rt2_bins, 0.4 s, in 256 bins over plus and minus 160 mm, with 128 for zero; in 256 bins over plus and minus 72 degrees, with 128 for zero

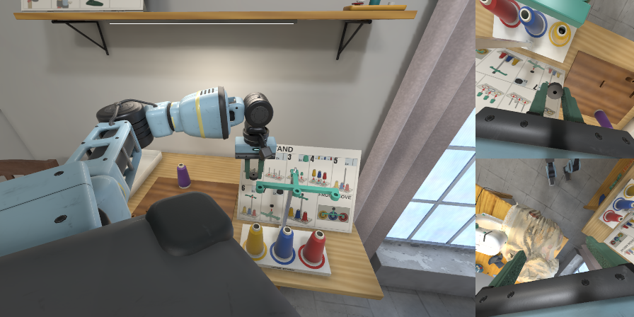R 402 -159 498, 0 0 -100, 0 100 0, 110. L 429 423 248, 1 1 -100, -79 62 0, 26. Base. Head 53 34. Camera 98 70 637, 50 66 -56, 80 -61 0

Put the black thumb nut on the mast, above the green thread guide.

0 128 128 128 128 128 128 0 138 103 160 128 127 157 255 128 128 128 128 128
